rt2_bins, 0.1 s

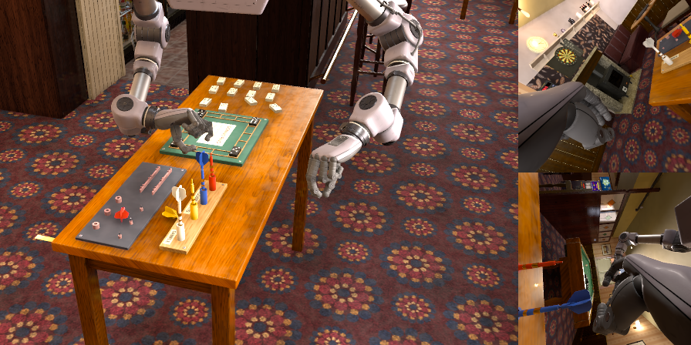R 150 -23 191, 46 70 -54, -54 71 46, 18, tips 15 23 108, 23 69 110, 5 43 74, -11 40 66, -27 38 59. L 350 301 213, 43 -6 -90, -55 78 -31, 12, tips 15 -33 124, 22 -61 125, 5 -60 125, -11 -40 66, -27 -38 59. Base. Camera 1472 305 940, -85 -11 -52, -15 99 2

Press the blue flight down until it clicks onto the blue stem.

0 128 128 128 119 147 129 207 128 128 128 128 128 128 128 128 128 128 128 128 128 128 128 128 128 128 128 128 128 222 128 128 128 128 128 128 128 128 128 128 128 128 128 128 128 128 128 128
